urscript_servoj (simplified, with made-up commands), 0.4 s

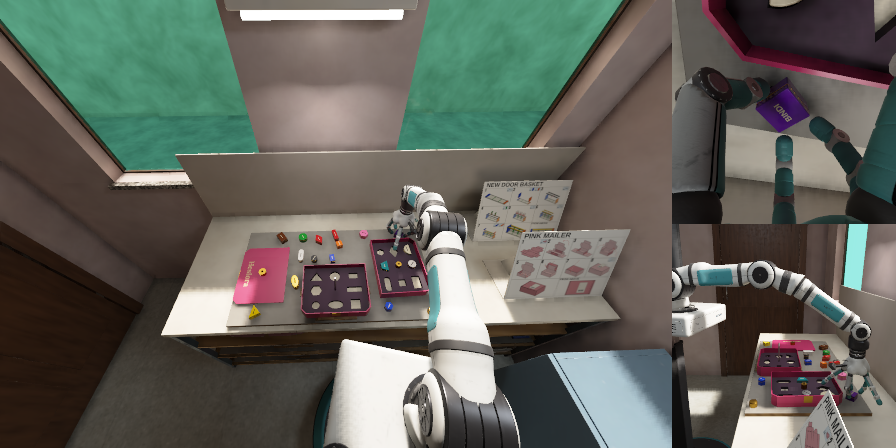R joints -2 77 46 0 57 -60, 774 31 46, 0 0 -100, 46 89 0, 51, tips 0 -33 147, 113 -36 129, 19 27 147, -19 27 147, -113 -36 129. Torso joints 738. Base. Camera 21 202 921, 64 13 -76, 20 -98 0
servoj([-0.0411, 1.3416, 0.8037, 0.0033, 0.9971, -1.0551])
rq_move(173)
set_thumb([0.000, -0.033, 0.147])
set_index([0.113, -0.036, 0.129])
set_middle([0.019, 0.027, 0.147])
set_ring([-0.019, 0.027, 0.147])
set_little([-0.113, -0.036, 0.129])
set_torso([0.738])
set_base([0.000, 0.000, 0.0000])

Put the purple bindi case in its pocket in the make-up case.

servoj([-0.0414, 1.3509, 0.7991, 0.0033, 0.9906, -1.0547])
set_thumb([0.000, -0.032, 0.147])
set_middle([0.019, 0.026, 0.147])
set_ring([-0.019, 0.026, 0.147])
set_base([0.000, 0.000, -0.0001])
